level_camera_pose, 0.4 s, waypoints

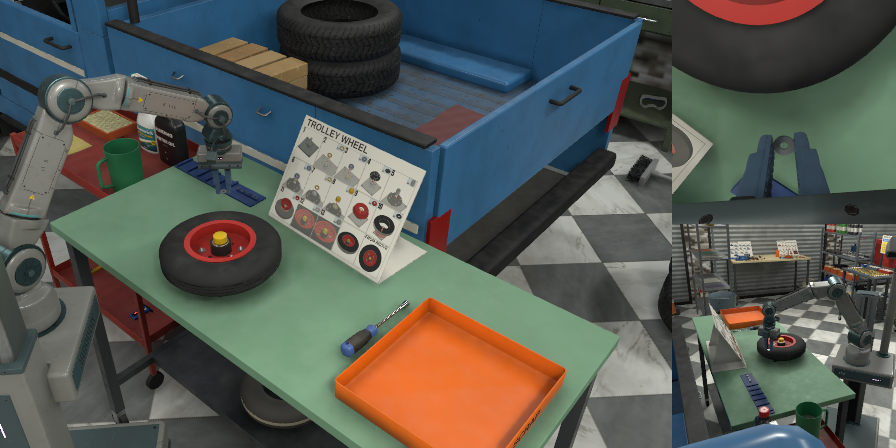R -287 934 1509, 0 100 1, -100 0 -5, 17. Base. Camera 1939, 1 57 82, 100 -1 0
R428734627500600501400500495017 B500500500

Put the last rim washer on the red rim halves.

R431732599500600500404500473012
